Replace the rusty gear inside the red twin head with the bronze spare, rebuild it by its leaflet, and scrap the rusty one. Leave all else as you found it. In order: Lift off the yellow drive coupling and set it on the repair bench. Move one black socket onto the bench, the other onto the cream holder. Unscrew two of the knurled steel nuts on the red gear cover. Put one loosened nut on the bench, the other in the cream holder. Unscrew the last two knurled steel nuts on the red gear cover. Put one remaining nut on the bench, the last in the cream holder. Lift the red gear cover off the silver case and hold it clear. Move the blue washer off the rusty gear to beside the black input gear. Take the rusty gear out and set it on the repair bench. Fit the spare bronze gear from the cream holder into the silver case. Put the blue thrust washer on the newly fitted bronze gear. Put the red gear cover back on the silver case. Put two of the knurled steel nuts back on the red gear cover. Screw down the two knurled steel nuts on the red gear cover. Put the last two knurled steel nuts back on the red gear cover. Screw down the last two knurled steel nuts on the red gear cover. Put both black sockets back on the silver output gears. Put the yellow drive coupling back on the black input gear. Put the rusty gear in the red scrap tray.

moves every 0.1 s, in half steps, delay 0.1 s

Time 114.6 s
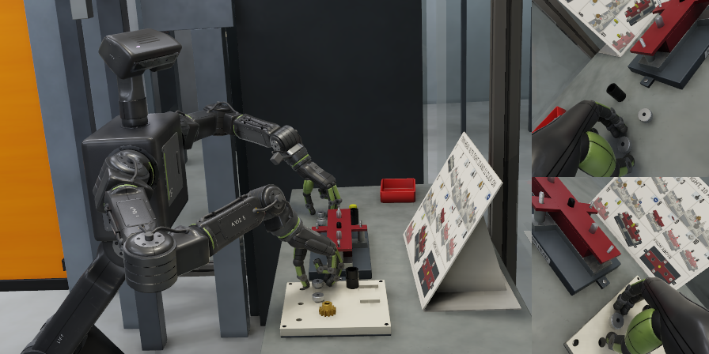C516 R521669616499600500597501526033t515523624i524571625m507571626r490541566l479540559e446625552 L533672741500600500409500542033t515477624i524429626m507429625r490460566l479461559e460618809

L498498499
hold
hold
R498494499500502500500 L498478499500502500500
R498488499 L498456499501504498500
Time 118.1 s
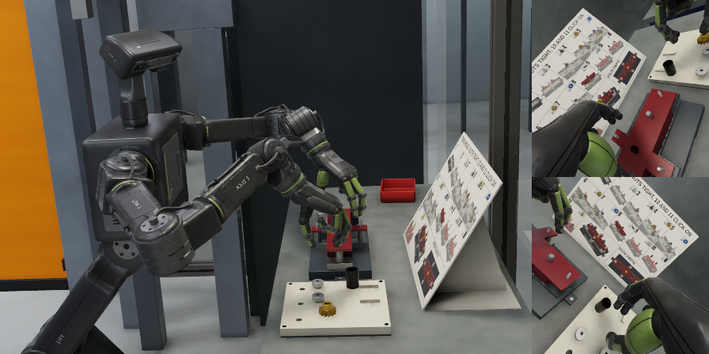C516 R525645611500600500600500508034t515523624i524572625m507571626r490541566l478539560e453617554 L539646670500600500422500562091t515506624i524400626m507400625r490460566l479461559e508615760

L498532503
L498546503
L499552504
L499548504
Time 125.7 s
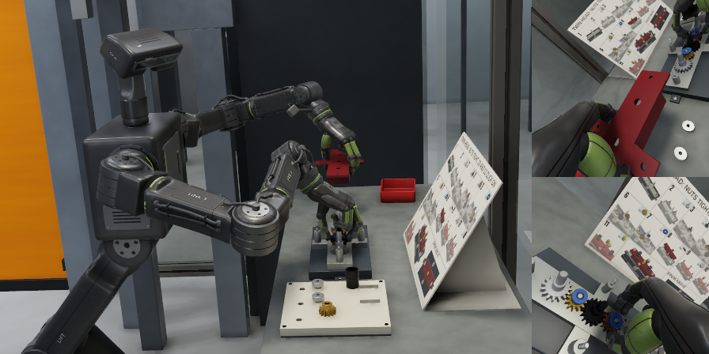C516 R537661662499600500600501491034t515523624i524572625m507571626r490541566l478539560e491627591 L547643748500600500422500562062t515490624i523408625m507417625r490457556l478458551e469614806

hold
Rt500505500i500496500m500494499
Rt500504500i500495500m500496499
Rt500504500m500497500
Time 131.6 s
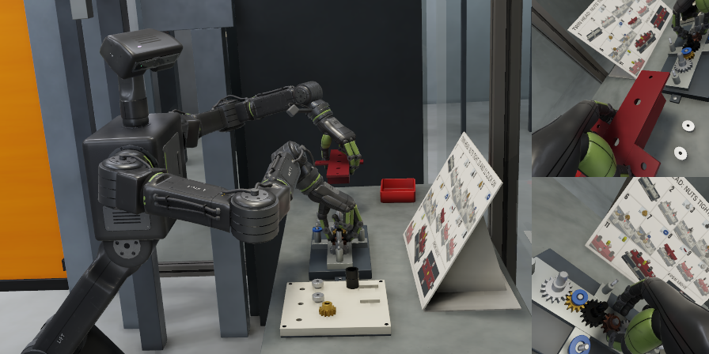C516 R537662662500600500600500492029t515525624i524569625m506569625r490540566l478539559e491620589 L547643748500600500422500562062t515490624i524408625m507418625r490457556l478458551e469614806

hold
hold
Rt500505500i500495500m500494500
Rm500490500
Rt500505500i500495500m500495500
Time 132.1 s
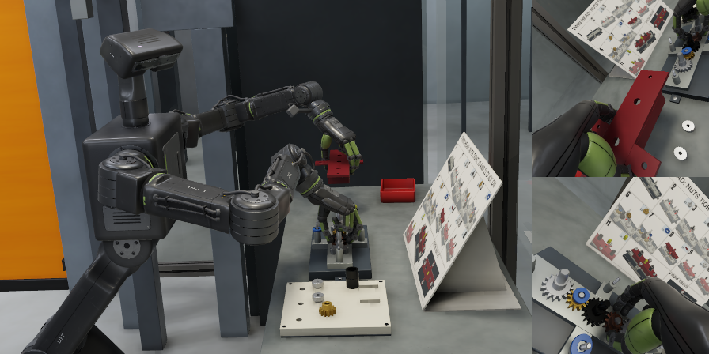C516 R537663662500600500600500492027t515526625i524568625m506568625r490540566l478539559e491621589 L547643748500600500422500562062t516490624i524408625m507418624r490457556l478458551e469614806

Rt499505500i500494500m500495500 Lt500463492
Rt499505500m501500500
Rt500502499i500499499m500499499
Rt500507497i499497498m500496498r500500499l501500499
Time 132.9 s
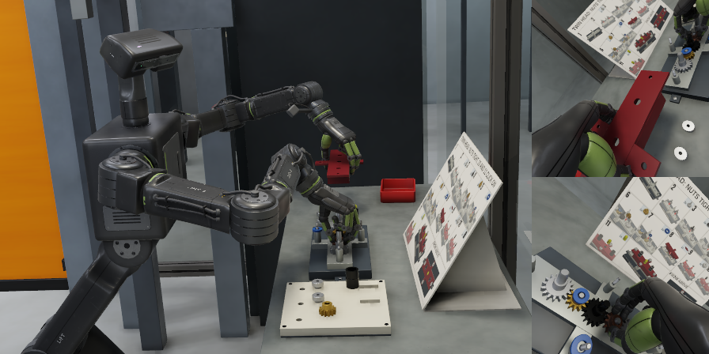C516 R537663662500600500600500492015t516531624i524562625m506561625r490540564l479540557e491621589 L547643748500600500422500562062t515490624i524408625m507418624r490457556l478458551e469614806

Rt501512496i499494498m500494497l500500498
Rt501513496r500500497l501501498
Ri499493498r500500497l501501498
Rt500509497i499495498m499496498l500501498
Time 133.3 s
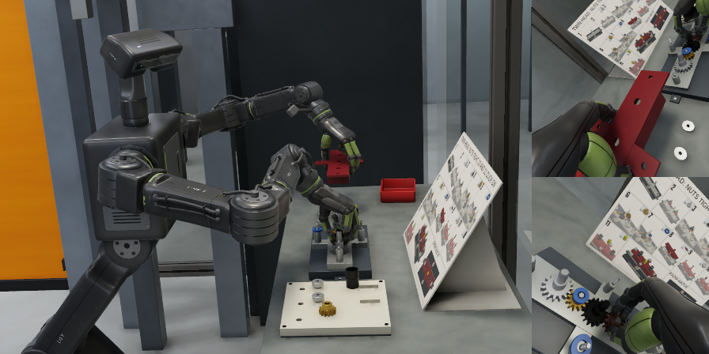C516 R537663662500600500600500492015t516532624i524562625m507561625r490540560l479540554e491621589 L547643748500600500422500562062t515490624i524408625m507418624r490457556l478458551e469614806

R497496498t500511497m499495498r500501497l500500498
R498484499500494500500t500509497l500500498
R499466497500486500500l500501498
R499442497500476500500t500509497i500497499r499501499
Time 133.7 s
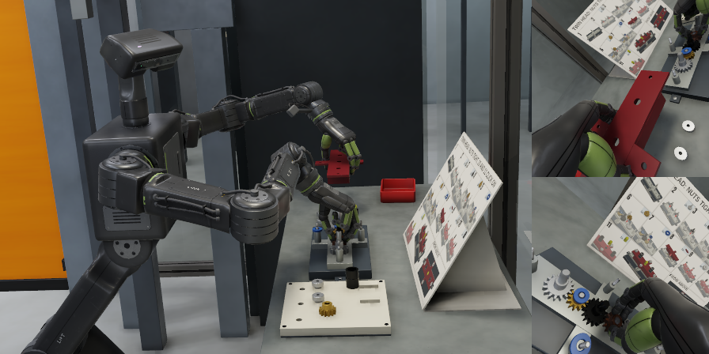C516 R537661662500600500600500495014t516532624i523560625m506561625r490541557l479541552e491621589 L547643748500600500422500562062t515490624i524408625m507418624r490457556l478458551e469614806

R496430495500470500500t500511497
R488430492501466498500t501512497i499496499r499502499
R477438487501464498500t501508498i499497499m500497499
R459460478500464500500t501508498i499496499e470480451
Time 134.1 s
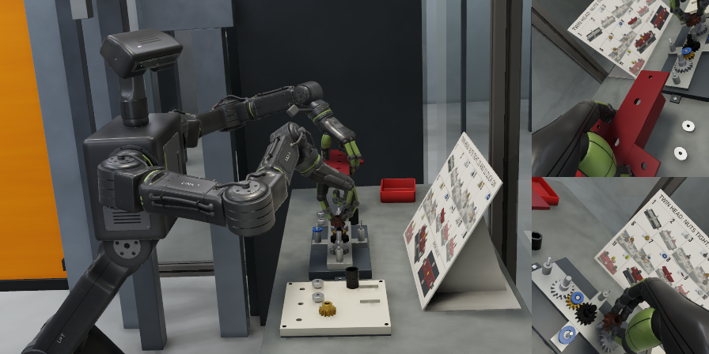C516 R536647661500600500598500518012t515534624i524561625m506560625r490542556l478542551e489614584 L547643748500600500422500562062t515490624i524408625m507418624r490457556l478458551e469614806

R441480466500464500500t501510497i499495498m500496498 Le499492502
R431492460500464500500t501511496i499494498m500495498
R429496458502464501500
R429502458501462503500t502512496i499493498m500494498 Lt499463492i502520500m498516497
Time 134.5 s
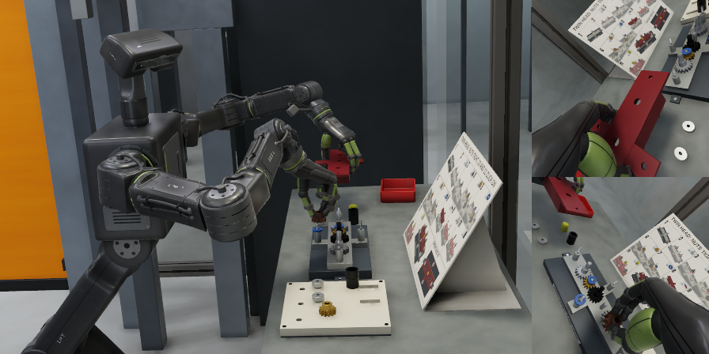C516 R523643654501600500590499544012t515534624i524561625m506560625r490543556l478542551e480612573 L547643748500600500422500562062t515490624i524408625m507418624r490457556l478458551e468613806

R433508461499462502500
R443532467500464500500
R458560477500466500500
R478582486500470500500
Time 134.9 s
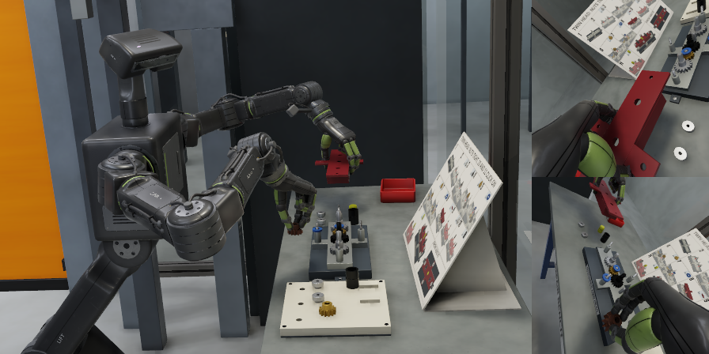C516 R510649646500600500574500568011t515533624i524560625m506559625r490543556l478542551e466615561 L547643748500600500422500562062t514490624i524408625m507418625r490457556l478458551e468613806

R492592495502474501500
R497580498501480503500
R498562499500484500500
R498542499
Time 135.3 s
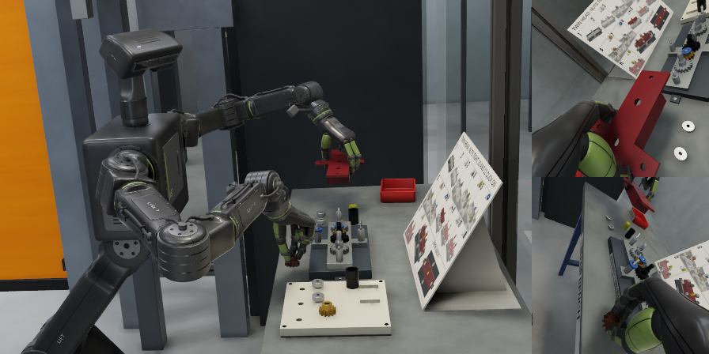C516 R509667645499600500560500580011t515533624i524560625m506559625r490543556l478542551e460624558 L547643748500600500422500562062t514490624i524408625m507418625r490457556l478458551e468613806

R497526498500498500500
R497510498
Rt502510497i499495499m500497499
Rt501503499i500499500m500499500 Lt501464492i501520500m498517497
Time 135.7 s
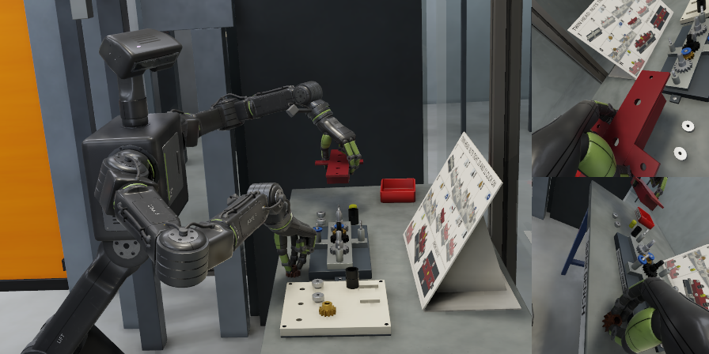C516 R509671645500600501558500581011t515533624i524560624m506558624r490543556l478542551e459626558 L547643748500600500422500562062t514490624i524408625m507418625r490457556l478458551e468613806

Rt500499500i500502500m500502500
Rt500497500i500504500m500504500
Rt500496500i500506500m500506500
Rt500493500i500509501m500510501r500498504l500499504
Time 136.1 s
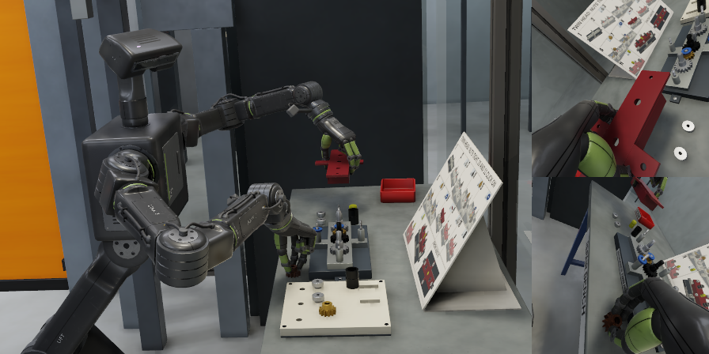C516 R509672645500600501558500581015t516531624i524561624m506561624r490543556l478542551e459626558 L547643748500600500422500562062t514490624i524408625m507418625r490457556l478458551e468613806

Rt499495500i500510501m501510501r500499504l500499503
Ri500510501m501508501r500498507l501498505
Ri500503501m500501500l500500503
Ri500498500r500500503l500500503
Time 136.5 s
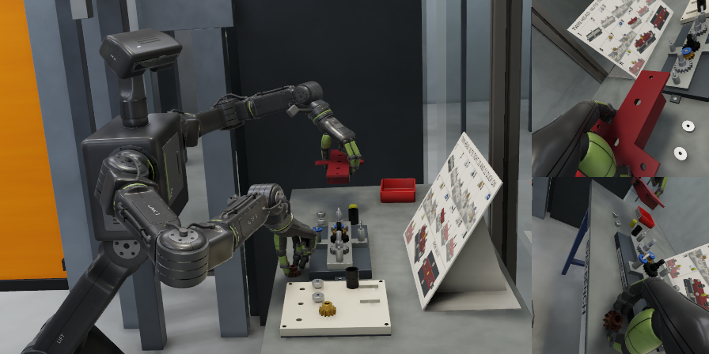C516 R509672645499600500558500581031t515525624i524572625m506571625r490541562l478540555e459627558 L547643748500600500422500562062t514490624i524408625m507418625r490457556l478458551e468613806

Rm500498500r500500502l500500502
Rr500500502
Ri500499500l500500501
R498496499r500500502l501500501
R498478499500504500500 Lt502463492
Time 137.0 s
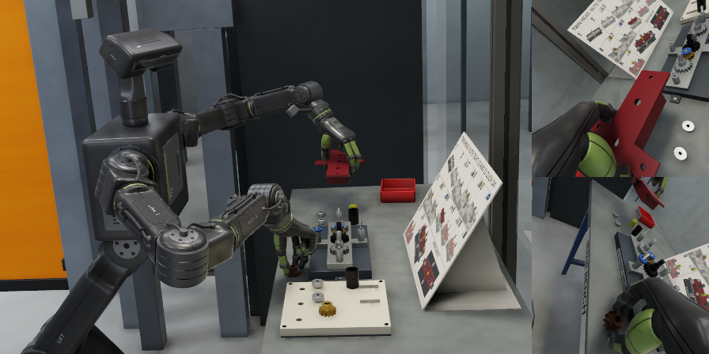C516 R508672645499600500558500581029t515525624i524569625m506569625r490540565l478540558e459626558 L547643748500600500422500562062t514490624i524408625m507418625r490457556l478458551e468613806

R498454499500510500500
R497428501500514500500l500499501e511464498
R498410496500520500500e511458498
R501408479500524500500e502458497
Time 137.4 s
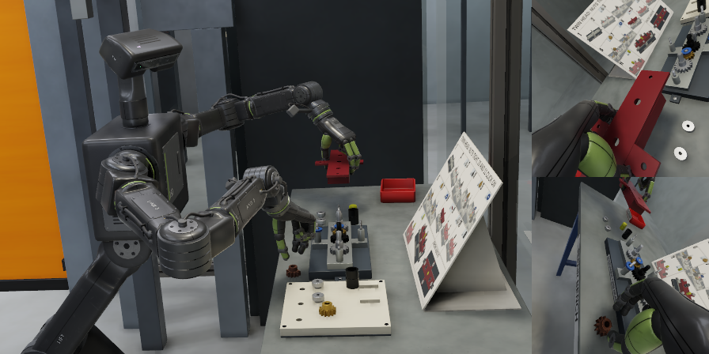C516 R509660645499600500565500576029t515525624i524569625m506569625r490540566l479539559e460622558 L547643748500600500422500562062t515490624i524408625m507418625r490457556l478458551e468613806

R509416458500526500500
R514446428500526500500
R520478403500526500500
R524496394500524500500
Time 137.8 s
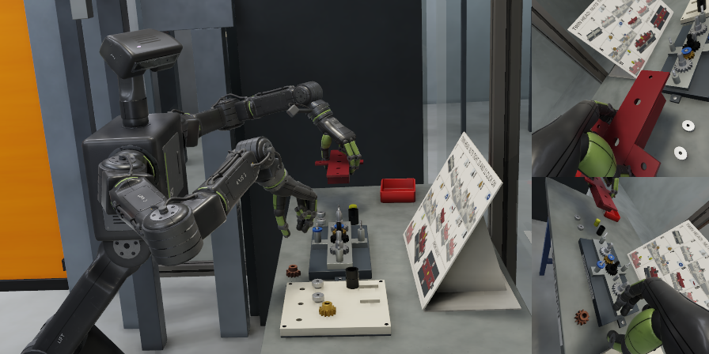C516 R511646634500600500579500562029t515525624i524569625m506569625r490540566l478539559e456614555 L547643749500600500422500562062t515490624i524408625m507418625r490457556l478458551e468613806

R524498394498522499500
R525498397498522499500
R526498395500524500500
R525498397500524500500
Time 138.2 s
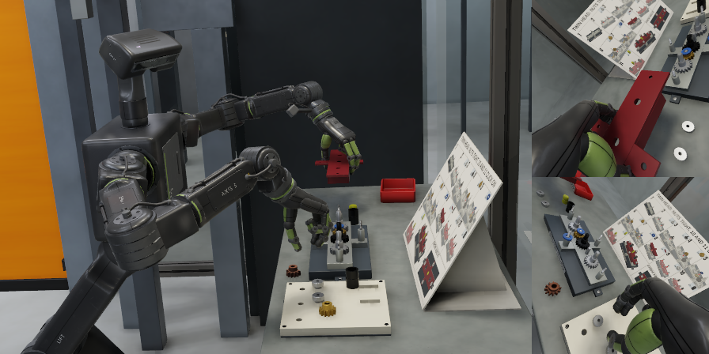C516 R517646611500600500588500547029t515525624i524569625m506569625r490540566l478539559e442613550 L547643748500600500422500562062t515490624i524408625m507418625r490457556l478458551e468613806

R524500398498524499500
R521510406498522499500
R518520418498520499500
R510528452498514499500
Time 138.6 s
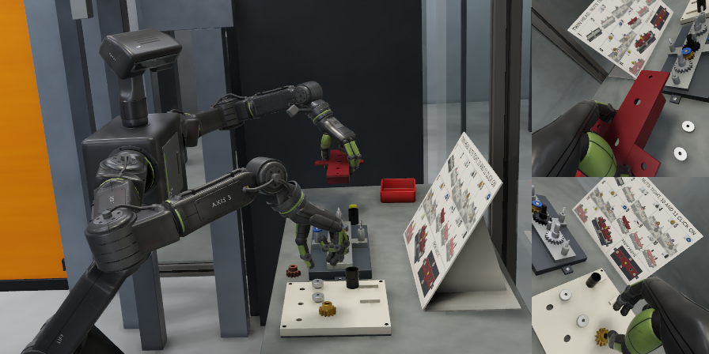C516 R523647589500600500595500531029t515525624i524569625m506569625r490540566l478539559e434613548 L547643748500600500422500562062t515490624i524408625m507418625r490457556l478458551e468613806

R502532482500508500500
R499520497
hold
hold
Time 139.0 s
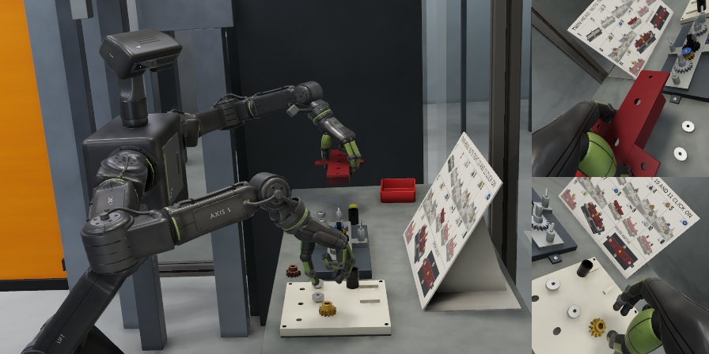C516 R524653585500600500597500526029t515525624i524569625m506569625r490540566l478539559e432613548 L547643748500600500422500562062t515490624i524408625m507418625r490457556l478458551e468613806

hold
hold
hold
R499496502
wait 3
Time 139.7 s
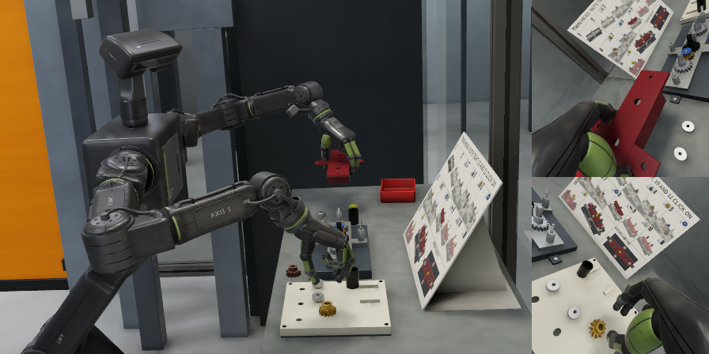C516 R524653585500600500597500526029t515525624i524569625m506569625r490540566l478539559e432613548 L547643748500600500422500562062t515490624i524408625m507418625r490457556l478458551e468613806

R497518501
R497540501
R496552499
R496552499
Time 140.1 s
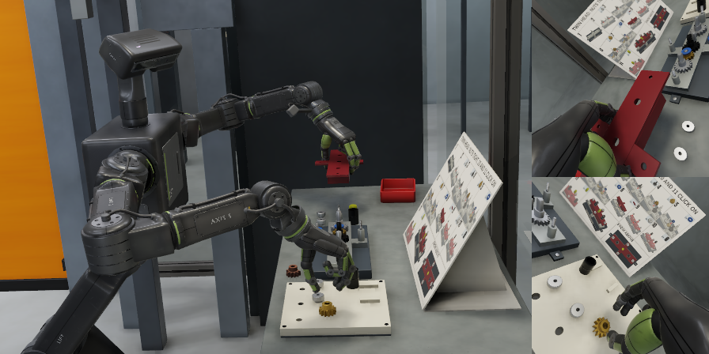C516 R524659585500600500597500526029t515525624i524569625m506569625r490540566l478539559e431614548 L547643748500600500422500562062t515490624i524408625m507418625r490457556l478458551e468613806

R497540501
R497526501
hold
R498502499
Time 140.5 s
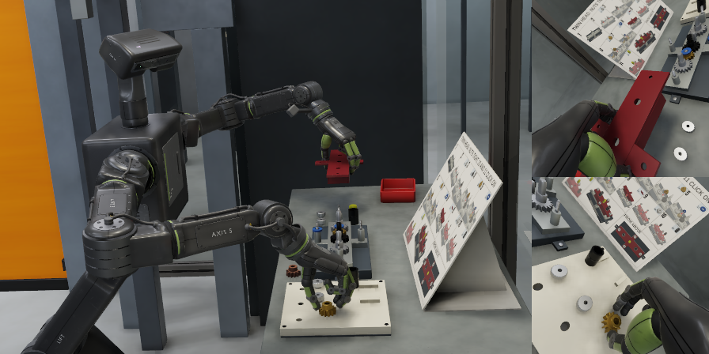C516 R524667585500600500597500526029t515525624i524569625m506569625r490540566l478539559e431616548 L547643748500600500422500562062t515490624i524408625m507418625r490457556l478458551e468613806

hold
Rt500510500i500490500m500490500
Rt501502500i500499500m500498500r500500499
Rt500502500i500497500m500497500
Ri500499500m500499500
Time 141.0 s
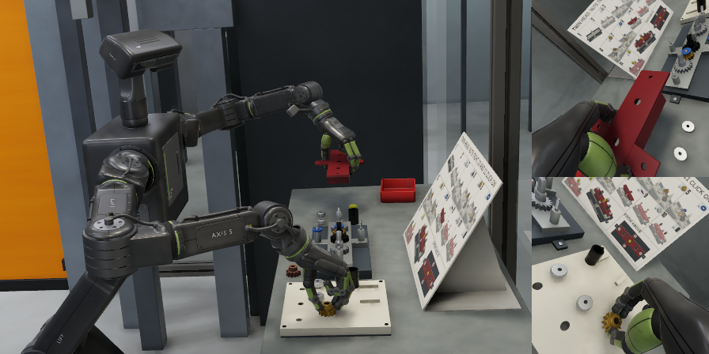C516 R524667585500600500597500526019t515530624i524564625m506564625r490540566l478539559e431616548 L547643748500600500422500562062t515490624i524408625m507418625r490457556l478458551e468613806

Rt500506499i499495499m500495499r500500499l501500499
Rt501511497i499493498m500493497r500500497l501500497
R497498501t501513496i499493498m499494497
Rm499494498r500500497l501500497
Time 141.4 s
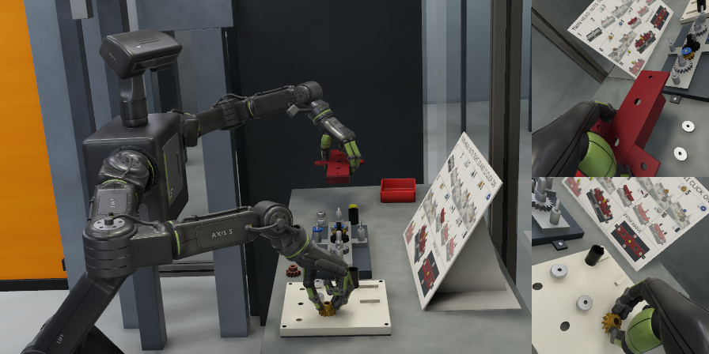C516 R524667585500600500597500526016t515531624i523562625m507562625r490540565l479539558e431616548 L547643748500600500422500562062t515490624i524408625m507418625r490457556l478458551e468613806

Rr500500497l501501497
hold
Rr500500497l500500498
Rr500501497l500500498
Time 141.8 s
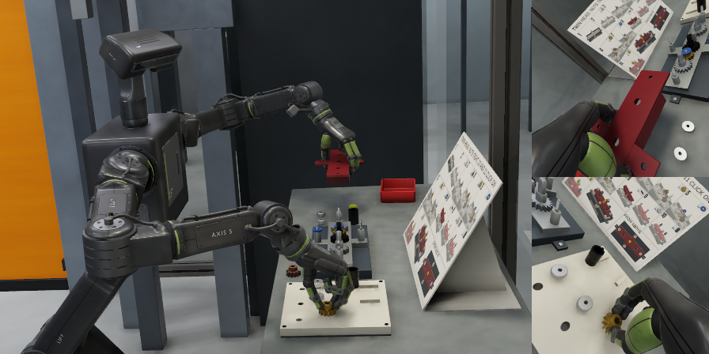C516 R524667585500600500597500526015t515532623i524562625m506562625r490540561l479540554e431616548 L547643748500600500422500562062t515490624i524408625m507418625r490457556l478458551e468613806

hold
hold
R498480499500502500500r500501498l500501499
R498458499500504500500
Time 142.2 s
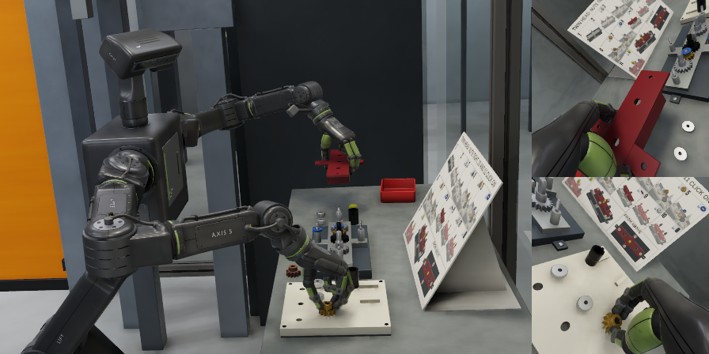C516 R524666585500600500597500526015t515532623i524562625m506562625r490541558l479540552e431616548 L547643748500600500422500562062t515490624i524408625m507418625r490457556l478458551e468613806

R497432501499506497500e501482498
R497416505499508497500
R501414524500510500500r499501499l500501499
R506426549501512503500
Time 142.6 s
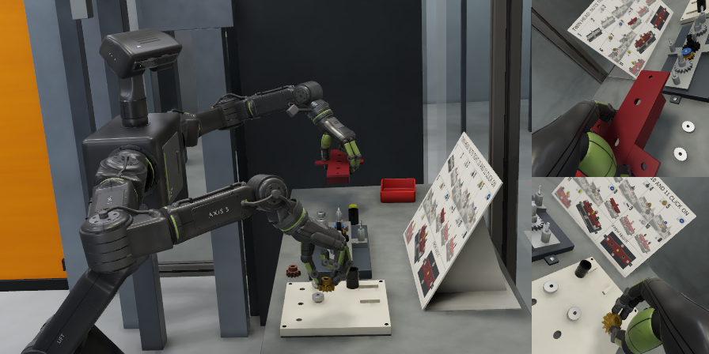C516 R524649587501600500598499519015t515532623i524562625m506562625r490542557l478541551e433613548 L547643748500600500422500562062t515490624i524408625m507418625r490457556l478458551e468613806

R511454574500512500500
R514482593500510500500
R515494598500510500500
R516496599500510500500e586500530
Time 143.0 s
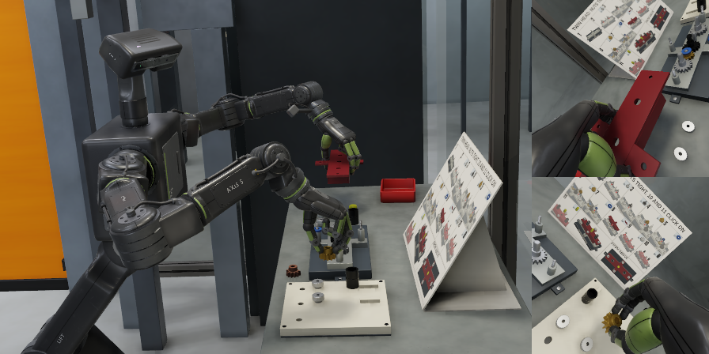C516 R527644606500600500599500511015t515532623i524562625m506562625r489542556l478542551e449614552 L547643748500600500422500562062t515490624i524408625m507418625r490457556l478458551e468613806

R515498601500508500500 Li500521500
R514496600500508500500
R514496600501510498500
R515498598500510500500
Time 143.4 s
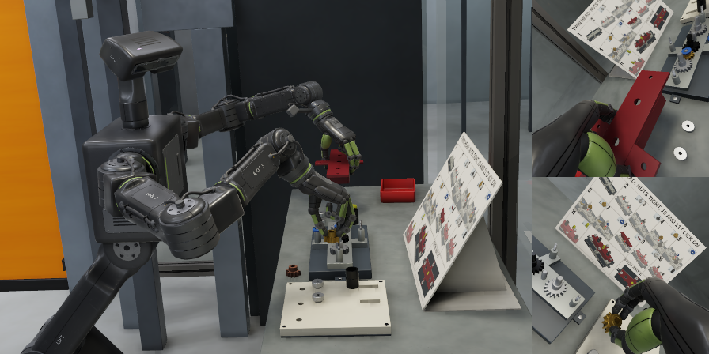C516 R531643628501600500600499504015t515532623i524562625m506562625r489542556l478542551e468613562 L547643748500600500422500562062t515490624i524408625m507418625r490457556l478458551e469614806

R515498598500508500500
R515498598501508498500
R513500597501510498500
R512502591500510500500
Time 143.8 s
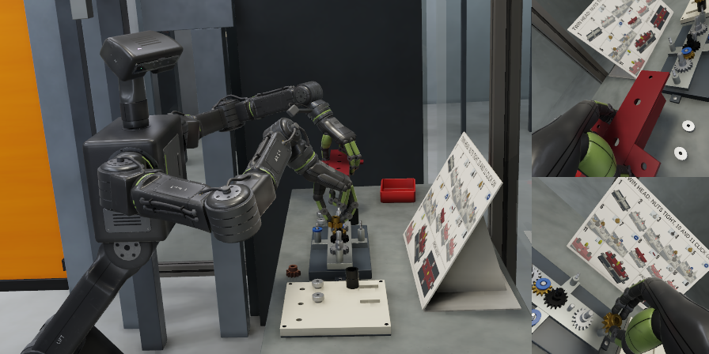C516 R535644647501600500600499498015t515532623i524562625m506562625r489542556l478542551e482613575 L547643748500600500422500562062t515490624i524408625m507418625r490457556l478458551e469614806

R511520571500508500500e543502569
R505540547500506500500e523514541 L497494498
R501544520503504499500e508524520
R498536503e501518506
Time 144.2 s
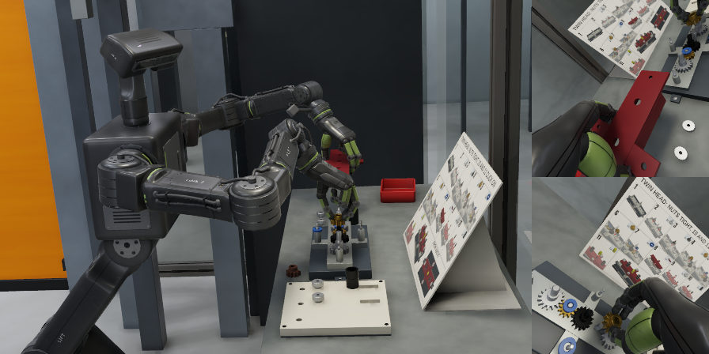C516 R537650662500600499600500492015t515532623i524562625m506562625r489542556l478542551e492614590 L547643749500600500422500562062t515490624i524408625m507418625r490457556l478458551e468613806

R497518498e501510506
hold
R498498499500500500500
R497498498
